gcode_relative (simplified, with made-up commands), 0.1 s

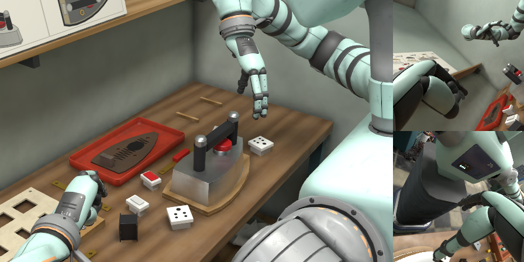R 368 -168 236, 0 0 -100, -77 63 0, 81, tips 13 -11 103, 20 89 104, 6 90 105. L 451 131 166, 33 -78 -53, -20 49 -85, 0, tips 18 -37 67, 15 -39 104, 5 -37 62. Base. Camera -43 596 650, 50 -72 -49, -82 -58 3

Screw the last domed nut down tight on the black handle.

M2
